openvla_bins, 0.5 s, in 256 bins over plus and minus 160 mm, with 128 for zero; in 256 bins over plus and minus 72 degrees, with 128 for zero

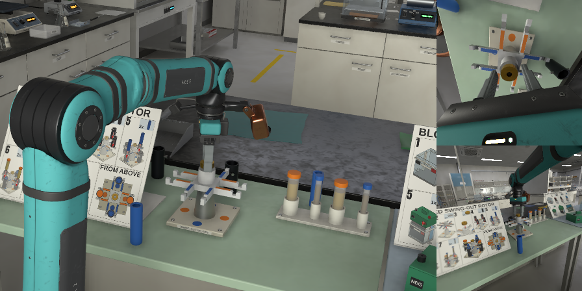R -27 41 1522, -6 93 38, -6 -38 92, 50. Camera 1570, 6 -92 -38

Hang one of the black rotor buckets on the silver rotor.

129 117 125 128 125 127 116
